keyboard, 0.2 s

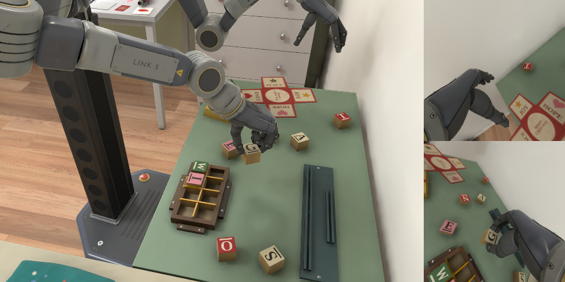R 83 513 586, 0 100 -1, 96 0 30, 30, tips 15 24 125, 23 69 125, 7 69 126, -10 41 59, -22 40 54. L 301 454 962, 0 100 0, -95 0 32, 96, tips 15 12 123, 21 -106 124, 4 -106 125, -13 -107 122, -28 -104 102. Base. Camera 626, 0 65 76, 100 1 0

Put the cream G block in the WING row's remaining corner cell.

R> a10 f1 s6 e8 x15
